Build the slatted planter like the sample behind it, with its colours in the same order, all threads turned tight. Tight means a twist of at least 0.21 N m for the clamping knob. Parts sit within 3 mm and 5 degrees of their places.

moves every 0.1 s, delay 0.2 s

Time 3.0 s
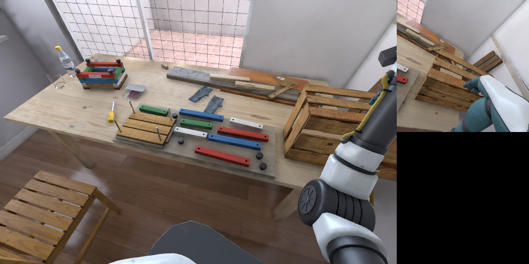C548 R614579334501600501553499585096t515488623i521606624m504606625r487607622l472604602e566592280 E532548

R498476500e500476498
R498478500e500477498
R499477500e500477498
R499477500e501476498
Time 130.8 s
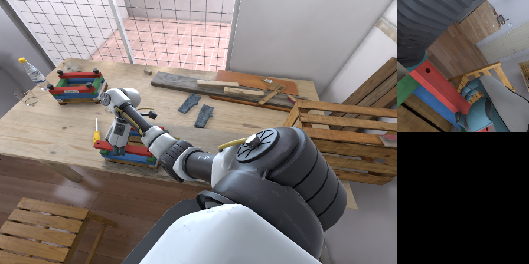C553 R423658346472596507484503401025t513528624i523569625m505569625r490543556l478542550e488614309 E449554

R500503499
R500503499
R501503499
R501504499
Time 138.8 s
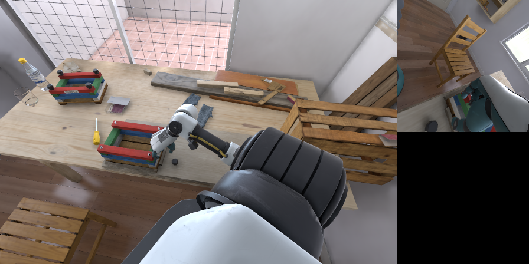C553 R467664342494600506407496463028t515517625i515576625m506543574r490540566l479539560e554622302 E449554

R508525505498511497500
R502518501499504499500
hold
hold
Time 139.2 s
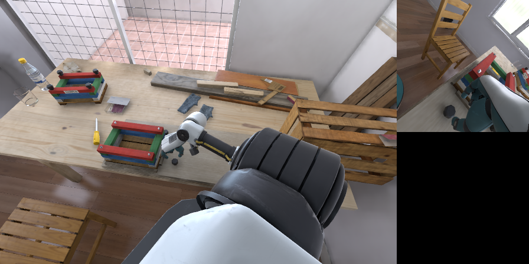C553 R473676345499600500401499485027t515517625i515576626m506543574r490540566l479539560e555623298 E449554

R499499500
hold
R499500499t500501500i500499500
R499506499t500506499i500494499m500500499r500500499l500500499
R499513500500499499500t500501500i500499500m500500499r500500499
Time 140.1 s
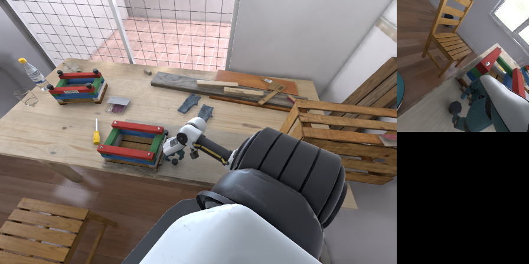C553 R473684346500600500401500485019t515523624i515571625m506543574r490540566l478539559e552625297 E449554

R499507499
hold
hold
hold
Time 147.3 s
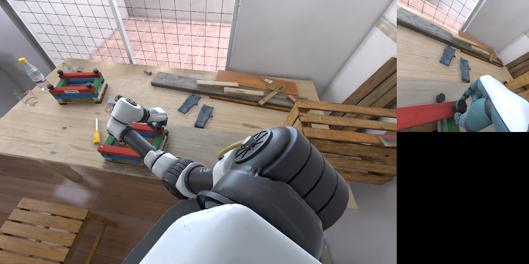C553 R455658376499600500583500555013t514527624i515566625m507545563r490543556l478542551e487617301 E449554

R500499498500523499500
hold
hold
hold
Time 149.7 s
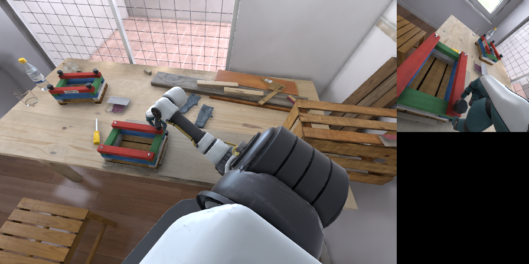C553 R454658376501600501402500521026t515518624i516575625m507544575r490540566l478539559e529622313 E449554

R500497500498443499500
R499497499498442500500
R500497499499444500500
R500497499499448500500
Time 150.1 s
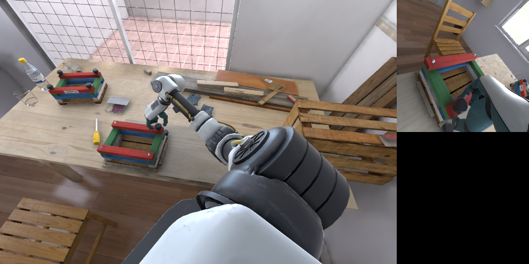C553 R454658376501600501416501446026t515518624i516575625m507544575r490540566l479539560e516612325 E449554

R500497498499463499500
R500496497
R502497497500496499500
hold
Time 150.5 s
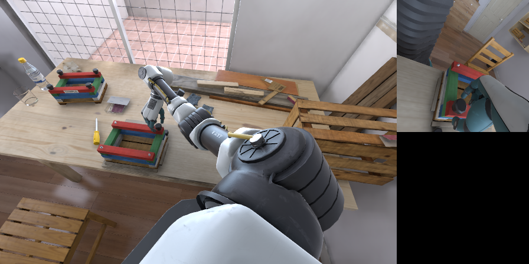C553 R455658376500600500453500412026t515518624i516575625m507544575r490540566l479539560e500602330 E449554

hold
R500499499
Rt500503500i499497500
Rt500502500
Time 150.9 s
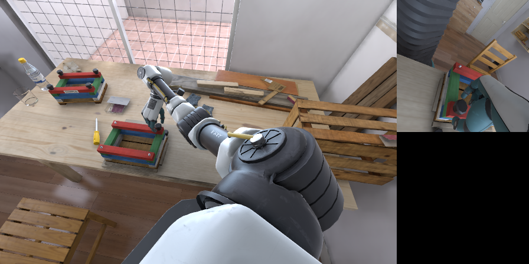C553 R455658376500600500453500412026t515518624i516575625m507544575r490540566l479539560e500602330 E449554

R500498499501502500500t501513498i501487497m500500498r500500499l500500498
R500498499501505500500t500504500i500495500m499500500r500500501l500499500
R501498499500509500500t500502501i500497501r500500501
R501498499500523500500t500503500i500497500
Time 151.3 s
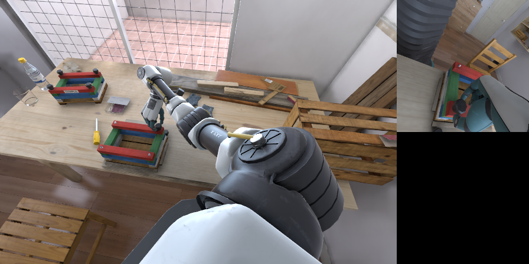C553 R454658376500600500451501413015t515526623i515568624m506544573r490540565l479539559e501603330 E449554

R500498499500539500500t502519495i503481494m500500497r500500497l500501498
R501499498501550501500t503531488i505469487l501500497
R501498498501554501500t503528489i504471488m501500497r500500497l501501497
R501497498500556501500t503529489i504470488m501500497r500500497l501501497
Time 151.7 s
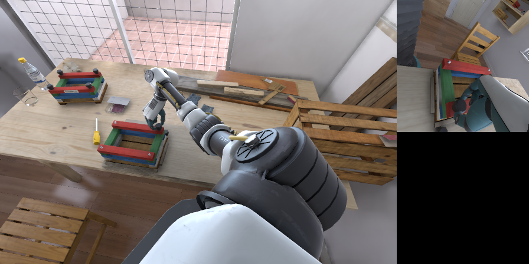C553 R455658376501600500418501443012t515528623i516567625m506543572r490540564l479539558e515612326 E449554

R500498497500556501500t504527490i501471488m500500497r500500497
R500497496501556501500t509527490m500500497r500500497l500500498
R499497497501556501500t511525491i496474489m500500497r500501497l500500498
R499497498501556501500t514524492i495476490m500500497l500501498
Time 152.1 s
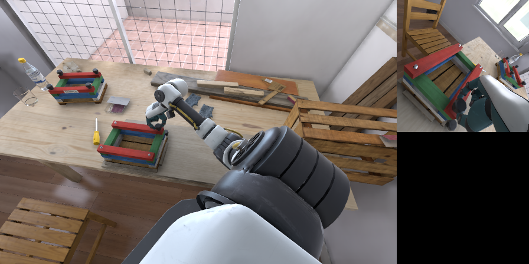C553 R454658376501600500401501515009t509529623i525565625m506544568r490540561l479540555e529621314 E449554

R499497498501557500500t514523492i497477491m500500497r500501497l500501498
R499497499501556500500t510520494i501481494m500500497l500501498
R499498498501557500500t506516495i499485495m500501498r500501498
R498498498501556500500t503513496i500488496l500501499
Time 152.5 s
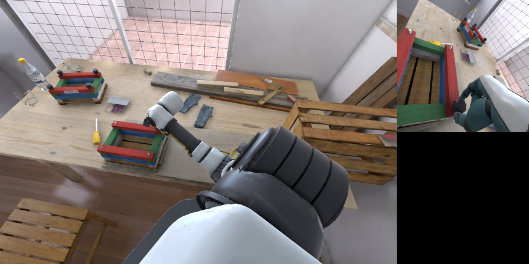C553 R455658376500600500439500579012t518527624i516566625m506544564r490541557l478541552e521628299 E449554

R498497498501557500500t501511497i501490497m500501499r500501499
R498497499501556500500i502489497r500502499
R498497500501556499500t501515496i502484496
R498497500500556499500t502519494i503481494
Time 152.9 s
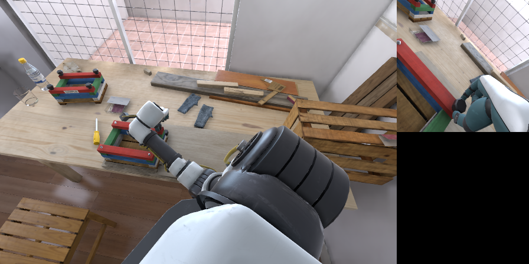C553 R455658376499600500510500600013t518527624i515567625m506545563r490542556l478542551e504628292 E449554

R498497500500557500500t502520494
R498497499501557500500i503481494
R499497499501556499500
R499497499500541499500
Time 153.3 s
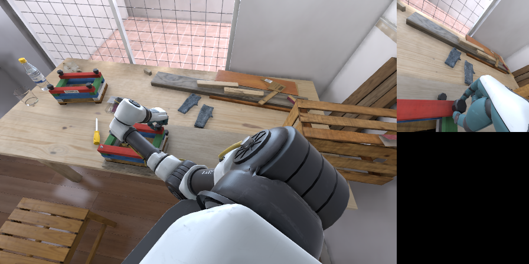C553 R455658376499600500576501566013t517527624i515566625m506545563r490543556l478542551e489619299 E449554

R500497500500521499500t502518495i503482495
hold
Rt502517496i503483495
Rt501516496i502484495
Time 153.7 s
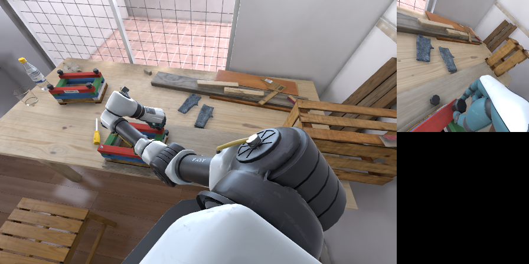C553 R455658376500600501594500534013t517527624i515566625m506545563r490543556l478542551e483612305 E449554

R500497499500499500500t500511497i501490497
R500497499500497500500t500503499i500498499
R500498499500495500500t500499500i500501500
R500498498500491500500t500497500i500503500
R500498498500482500500t500494500i500507500m500500501r500499501l500500501
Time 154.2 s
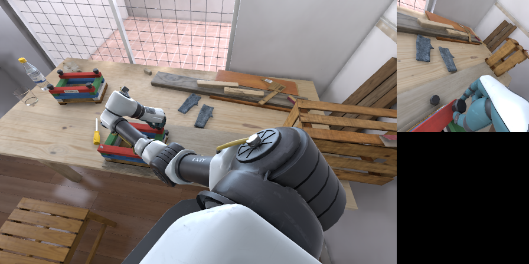C553 R455658376500600500593500536015t517526624i515567625m506545563r490543556l478542551e483613305 E449554

R500498498500464500500t499492500i501507500m500499505r500498504l501498503
R500499498500449500500t498495500i500505500m500499506l501497504
R501499498500441499500m500500506r500499506l500499504
R501498499501440499500m500500506l500499503
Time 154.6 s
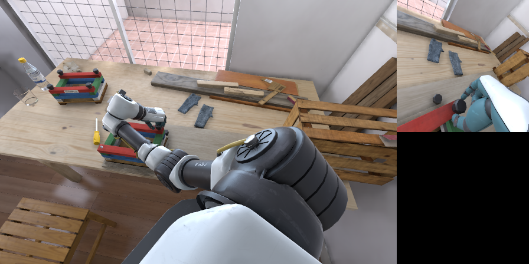C553 R455658376500600500576500565025t517519624i515574625m506544566r490542558l478541553e491620298 E449554

R501498499500439500500m500500505r500500504
R500498499500440500500l500500502
R500498499500439500500m500500502r500500502l501500502
R499499499500440500500
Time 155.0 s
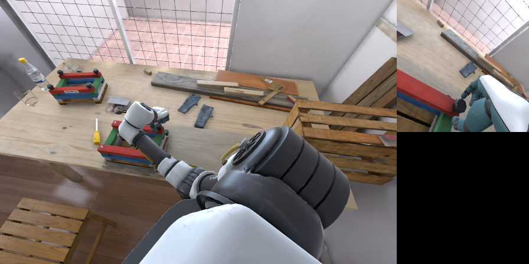C553 R455658376500600500504500600026t515518624i515575625m506544573r490541564l478539557e507628293 E449554

R499499499500441500500r500499501l500500502
R499499499499442500500r500499501l500500501
R499498499499442500500
R499498499499442501500
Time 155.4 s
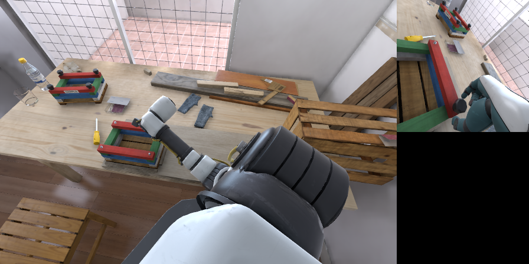C553 R454658376501600501431500572026t515518624i515576625m506544574r490540565l479539559e524627303 E449554

R500499499499442500500
R500499499498442500500
R499498499498443500500
R499497500498442500500
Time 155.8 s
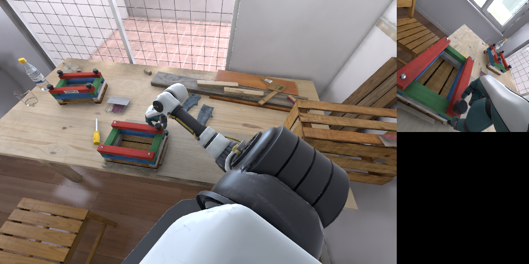C553 R454658376501600502400501502026t515518624i515576625m506544574r490540566l479539559e527619318 E449554

R500497499499445500500
R500497499499447500500
R500497498499457499500
R500497497499475499500
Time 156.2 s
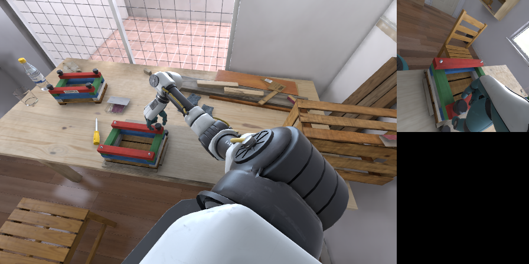C553 R454658376500600501426501432026t515518624i515576625m506544574r490540566l479539559e508608328 E449554

hold
R501498498
hold
Rt500504500i500495500
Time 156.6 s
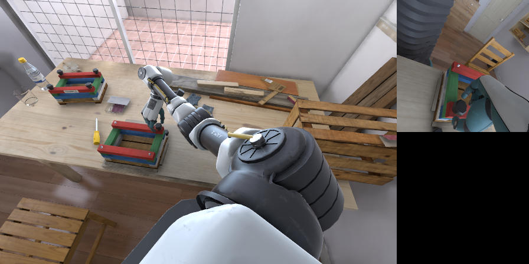C553 R455658376500600500451500413026t515518624i515576625m506544574r490540566l479539559e501603330 E449554

R500498499500502500500t500503500i501497500
R500498500500503500500t501515497i502486497m500500498r500500498l500500499
R501498500501505500500t500504500i500495500m499500500r499500500l501500500
R501498499501510500500t499498501m500500501l500500501
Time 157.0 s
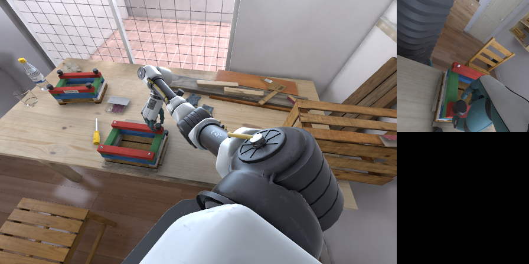C553 R454658376500600500449500414021t515522624i515572625m507544574r490540566l479539559e501603330 E449554

R501499499501526500500t500508499i500493499m500499500r500501500l500500499
R501499499500542501500t502524492i503478492m500500497r500500497l500500498
R502498499500552501500t504534486i505468486
R501498498500557501500t504530488i505470487m500500497r500500497l501501497
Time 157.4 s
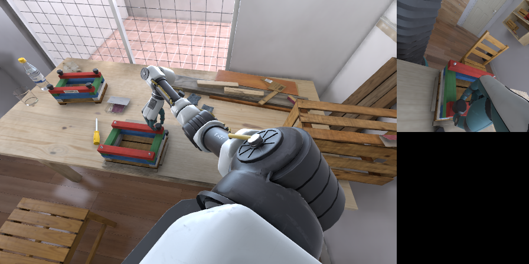C553 R455658377501600501430501428014t515526624i515568625m506543574r490540565l479539559e511609327 E449554

R500497498500559501500t504530489i505469487m500500497r500500497
R500497498501559501500t504528490i504470488m500500497l501501498
R500497498501558500500t504525491i505474490m500500497r500500497l500500498
R499497498501558500500t503521493i504477492m500500497l500500498
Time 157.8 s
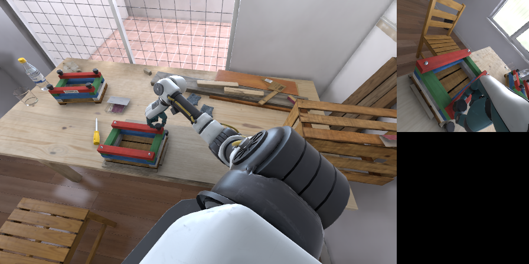C553 R454658376501600500400501496012t515528624i515567625m506543569r490540561l479540556e528620316 E449554

R499497499501558501500t502517495i502481494m500500497r500501497l500500498
R499497499501559501500t502516496i501482495m500500497l500501498
R499497499501559500500t502515496i502484496r500501498l500501498
R499498500501561499500t502515496m500501498r500501498
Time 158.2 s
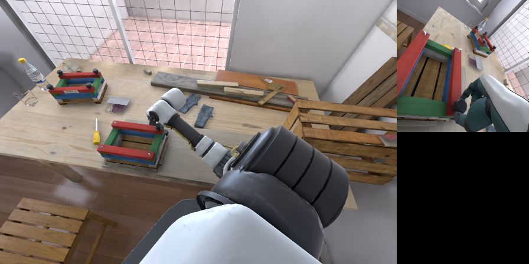C553 R454658376500600499426500567013t515527624i515567625m506543565r490541558l479540553e523628301 E449554

R500498500501561499500t502514496i503485496l500501499
R500498499501561499500i502486496m500501499r500501499
R499498499501561499500t501514496r499502499
R499498500501562499500t501515496i502485495
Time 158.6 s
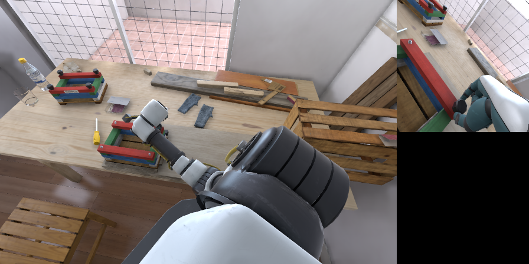C553 R455659377499600499498501600014t515527624i516567625m506544563r490542556l478542551e505628293 E449554

R499498500501561499500
R499497500500561499500t503517495i503483495
R499497499500552499500t504519494i503482494
R500497499500532499500t505520494i503480494
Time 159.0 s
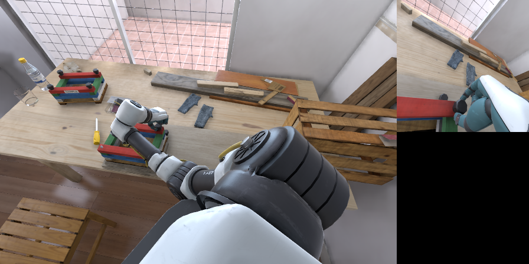C553 R455659377499600500572500569014t513527624i516567625m506545563r490543555l478542551e488618301 E449554

Rt504520494i502480493
Rt504521494i502479493
hold
R500497499t503520494i503480494
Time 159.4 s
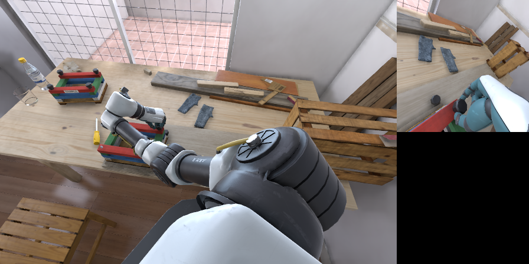C553 R455659376500600500593500537013t514527624i515567625m506545563r490543555l478542551e483613305 E449554

Rt503519494i503481494
Ri503482494
R500496500t503518495
Rt502517495i502483494
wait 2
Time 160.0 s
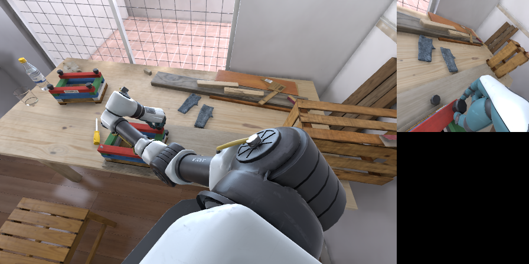C553 R455658377500600500593500537014t515527624i515567625m506545563r490543555l478542551e483612305 E449554

R500496499500498500500t502515496i502486496
R500497499500496500500t501506499i501494499
R500497499501491500500t500499500i500501500
R500497499501485500500t500497500i500503500
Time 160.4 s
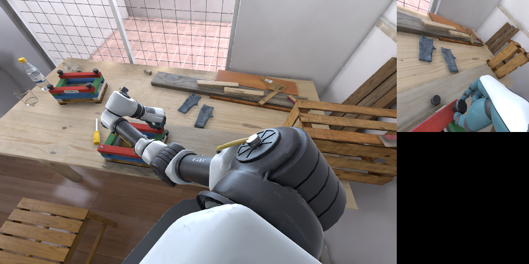C553 R455658377500600500592500539014t515526624i515567625m506545563r490543555l478542551e483613305 E449554

R500498498500469500500t500496500i500505500
R501499498499453500500t500493500i500507500m500499504r500498504l501498502
R501499497500444500500t500495500i500505500m500498507l500499503
R501498498501441500500m500499508r500498507l501498505
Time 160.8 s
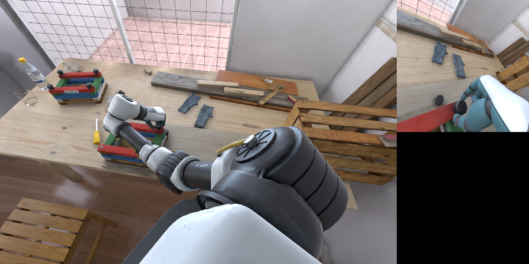C553 R455658377500600500570500571022t515522624i515572625m506544564r490542556l478541551e490620298 E449554

R501498499500441499500m500500506l500499504
R501499499500440499500m500501504r500500504
R500499499500441500500r500500502l500500502
R500499499500441500500m500500502r500500502
